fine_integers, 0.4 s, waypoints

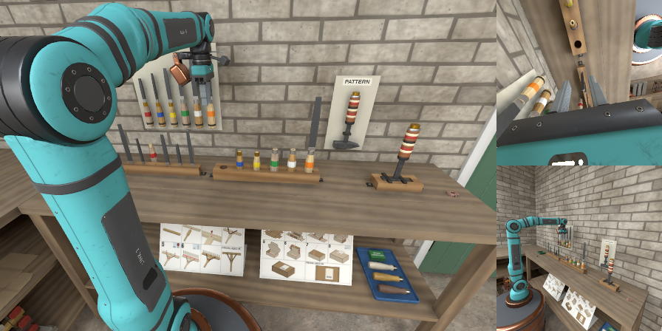R 525 -245 318, -1 0 -100, -91 40 0, 33. Camera -296 -140 507, 83 -26 -49, -31 -95 -1
52502,-24461,31756,17125,-26267,-6,3350

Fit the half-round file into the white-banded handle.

59643,-8770,29309,17170,-26332,-68,3350
